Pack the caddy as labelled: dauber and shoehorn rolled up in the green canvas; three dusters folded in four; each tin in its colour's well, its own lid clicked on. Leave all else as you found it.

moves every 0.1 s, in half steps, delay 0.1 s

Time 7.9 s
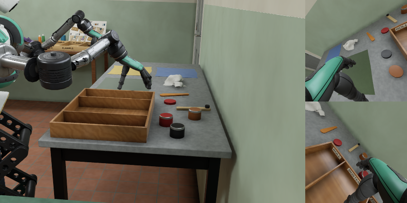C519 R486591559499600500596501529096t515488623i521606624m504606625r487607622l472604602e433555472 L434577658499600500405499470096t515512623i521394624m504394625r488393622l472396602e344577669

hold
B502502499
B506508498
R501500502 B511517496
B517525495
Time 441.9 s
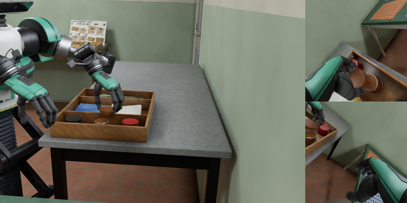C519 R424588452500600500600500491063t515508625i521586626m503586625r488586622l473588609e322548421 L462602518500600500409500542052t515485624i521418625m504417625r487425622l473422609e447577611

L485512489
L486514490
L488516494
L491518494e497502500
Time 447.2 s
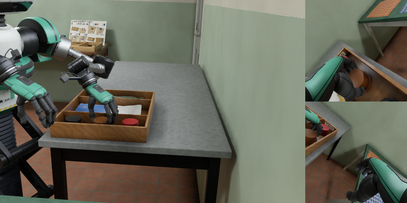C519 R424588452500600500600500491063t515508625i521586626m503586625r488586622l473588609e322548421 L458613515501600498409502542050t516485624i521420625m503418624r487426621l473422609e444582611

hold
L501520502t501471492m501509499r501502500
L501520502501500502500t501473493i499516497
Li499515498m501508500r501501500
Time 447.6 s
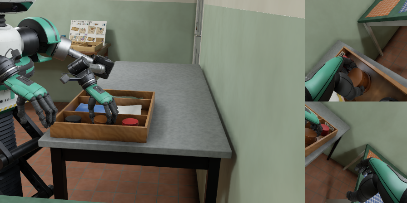C519 R424588452500600500600500491063t515508625i521586626m503586625r488586622l473588609e322548421 L458613515500600498409501542048t516483624i521421625m503419624r487427621l473422609e444582611

L501522502t501474494
L501524502m501508499r500501500
Lt501475494
L502522503
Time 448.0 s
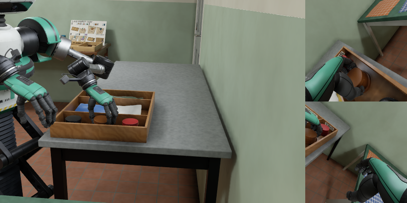C519 R424588452500600500600500491063t515508625i521586626m503586625r488586622l473588609e322548421 L458614515500600498409501542048t516483624i521420625m504419625r488426621l473422609e444582611

hold
Lt501473494
hold
Lt501472493i499516498m500509499
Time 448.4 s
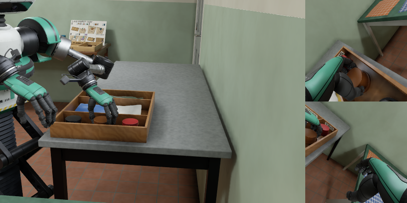C519 R424588452500600500600500491063t515508625i521586626m503586625r488586622l473588609e322548421 L458614515501600498409501542048t516483624i521421625m504419625r487427621l473422609e444583611

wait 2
L501516504t501484497i500509499m500505499
L501514504t500499500i500501500m500501500r500501500
L501510502t500501500i500499500m500499500r500499500l500499500
L501506502t500501500i500499500m500499500r500498500l500498500
L500500503t500501500i500498500m500498500r500497500l500497500
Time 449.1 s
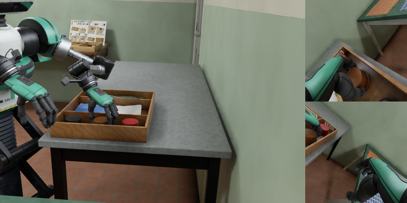C519 R424588452500600500600500491063t515508625i521586626m503586625r488586622l473588609e322548421 L458616515500600499409500542052t516485624i521419625m503418625r487426621l473421609e444583611

L500498503t500502500i500497500m500497500r500496500l500496500
L500496500t499510500i500492500m500493500r500488500l500489500
L500496500t499509500i500494500l500491500
L500494500t499506500i500497500m501498500r500492500l500495500
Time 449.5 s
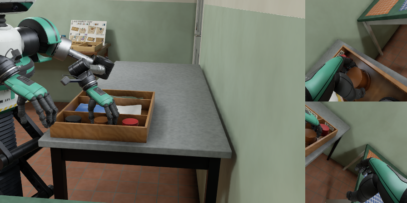C519 R424588452500600500600500491063t515508625i521586626m503586625r488586622l473588609e322548421 L458615515500600499409500542067t516494624i521412625m503411625r487414621l473410609e444583611

L500490500i500501500
L500484500
L500480500
L500480500
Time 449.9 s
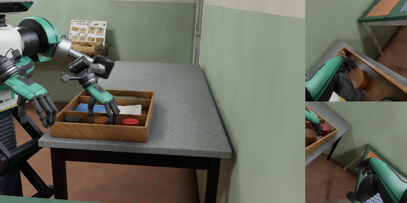C519 R424588452500600500600500491063t515508625i521586626m503586625r488586622l473588609e322548421 L458612515500600499409500542067t515494624i521413625m504412625r487413621l473410609e445582611

L498482501
L498486501
L500488500
hold
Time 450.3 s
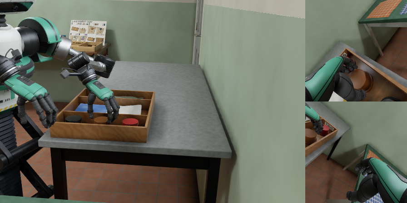C519 R424588452500600500600500491063t515508625i521586626m503586625r488586622l473588609e322548421 L458609516500600499409500542067t515494624i521413625m504412625r487413621l473410609e445581610

hold
hold
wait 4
L498496501t500493500i500506500m500505500r500505500l500504500
L500492500
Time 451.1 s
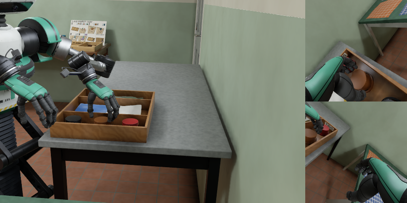C519 R424588452500600500600500491063t515508625i521586626m503586625r488586622l473588609e322548421 L458608516500600499409500542065t515493624i521414625m504413625r487414621l473412609e445581610

L503490500t500493500i500506500m500505500r500505500l500504500
L506492498502502499500t500495500i500505500m500505500r500505500l499504500
L504496499t500496500i500505500m500505500r500505500l500505500
Lt500496500i500505500m500505500r500505500l500504500
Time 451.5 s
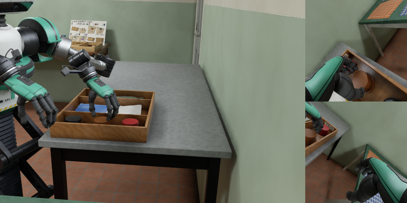C519 R424588452500600500600500491063t515508625i521586626m503586625r488586622l473588609e322548421 L459607515500600500410500543050t515485624i521422625m504420625r487421621l473418609e446580610

Lt500496500i500505500m500505500r500505500l500504500
Li500505500m500504500r500505500l500504500
Lt500497500i500504500m500504500r500505500l500504500
Lt500497500i500504500m500504500r500505500l500504500
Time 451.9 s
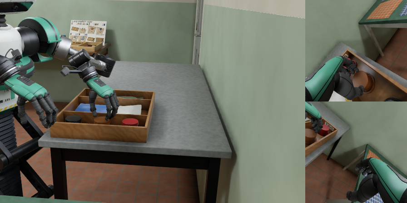C519 R424588452500600500600500491063t515508625i521586626m503586625r488586622l473588609e322548421 L459607515500600500410500543040t515482624i521428625m504425625r487427621l473423609e446580610

Lt500496500i500504500m500504500r500505500l500504500
Li500504500m500504500r500504500l500504500
Lt500496500i500504500m500504500r500504500l500504500
Li500504500m499504500r500504500l500505500
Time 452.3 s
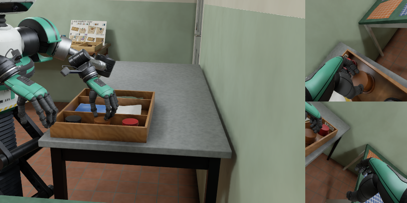C519 R424588452500600500600500491063t515508625i521586626m503586625r488586622l473588609e322548421 L459607515500600500410500543030t516477624i521433625m504431625r487433621l473429609e446580610

Lt499496500i500504500m499504500r500504500l500505500
Li500504500m500504500r500504500l500505500
Lt500496500i500504500m500504500r500504500l500505500
Lt500496500i500504500m500504500r500504500l500505500
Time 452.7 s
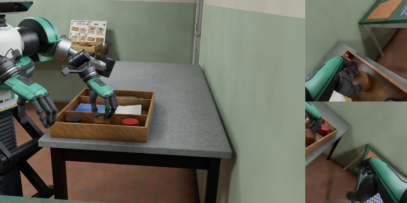C519 R424588452500600500600500491063t515508625i521586626m503586625r488586622l473588609e322548421 L459607515500600500410500543022t515474624i521437625m504435625r487437621l473434609e446580610

Lt500496500i500504500m500504500r500504500l500505500
Lt500496500i500504500m500504500r500504500l500505500
Lt500496500i500505500m500504500r500505500l500505500
Lt500496500i500505500m500504500r500505500l500505500
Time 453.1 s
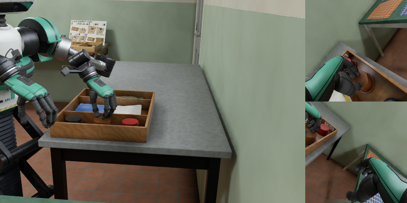C519 R424588452500600500600500491063t515508625i521586626m503586625r488586622l473588609e322548421 L459607515500600500410500543012t515469624i521442625m504440625r487443621l473441609e446580610

Lt500496500i500505500m500504500r500505500l500505500
Lt500496500i500505500m500505500r500505500l500505500
Lt500496500i500504500m500505500
Lt500496500m500505500
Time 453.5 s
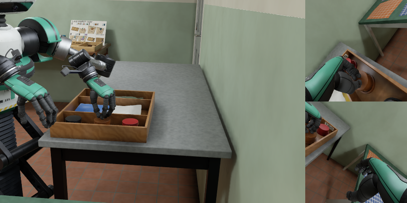C519 R424588452500600500600500491063t515508625i521586626m503586625r488586622l473588609e322548421 L459607515500600500410500543002t515464624i521448626m504446625r487449622l473446609e446580610

Lt500496500
L500502500t500496500m500502500
Lt500495500
L501504502t500498499i500502499
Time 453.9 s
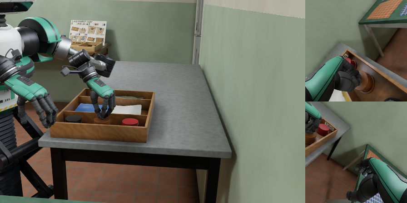C519 R424588452500600500600500491063t515508625i521586626m503586625r488586622l473588609e322548421 L459607515500600500410500543000t515460625i521449626m504449625r487449621l473447609e446580610

L501504502t501488495i499508497m500504498
L500504500t503477490i498514494m501506497
L500504500t503475489i498514494m501507497
L500506500t502485494i499510496m500503499
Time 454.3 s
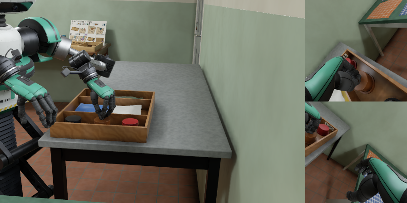C519 R424588452500600500600500491063t515508625i521586626m503586625r488586622l473588609e322548421 L459608515500600499410501543000t514456623i520449625m504451624r487449621l473447609e445580610

L501500502t502495498i501505498m500501500
Lt501501499i502502499m500499500
Li501501499
hold
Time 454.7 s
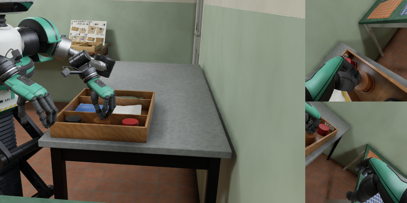C519 R424588452500600500600500491063t515508625i521586626m503586625r488586622l473588609e322548421 L459608516500600500410500543000t514459623i522449625m504450625r487449621l473447609e445580610

Lt500499500i500501500
hold
L500502500m500501500
L500508500
L498514501
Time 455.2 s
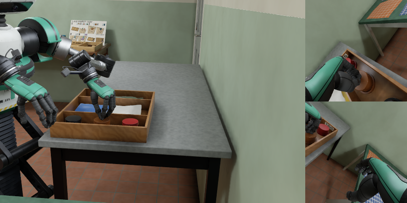C519 R424588452500600500600500491063t515508625i521586626m503586625r488586622l473588609e322548421 L459608515500600500410501543000t514459623i522450625m504451625r487449621l473447609e445580610

L498520501t501498499
L498524501t502487495i499507497m500503498
L498528501t504476489i498513494m500506497
L498530501t504470485i498516492m501507496
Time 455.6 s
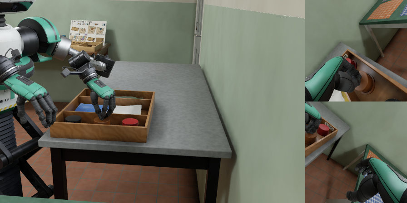C519 R424588452500600500600500491063t515508625i521586626m503586625r488586622l473588609e322548421 L459608515501600499410502543000t514458623i522450625m504452624r487449621l473447609e445581610

L497530502
L497532502t506474487m501506497
Lt506474487
L499534506
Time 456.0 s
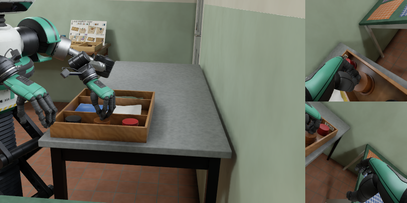C519 R424588452500600500600500491063t515508625i521586626m503586625r488586622l473588609e322548421 L459608515502600498410503543000t513456622i520451625m504452624r487449621l473447609e445581610

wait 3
L499528506
L499522506
L499516506
L499510506
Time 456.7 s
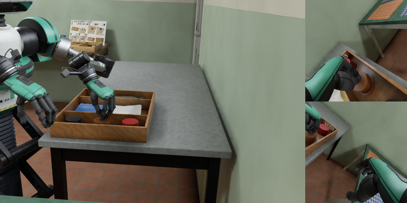C519 R424588452500600500600500491063t515508625i521586626m503586625r488586622l473588609e322548421 L459608515501600498410502543000t513455622i520451625m504451624r487449621l473447609e445581610

L501504504
L501500504i500517492
L501496504
L501492502
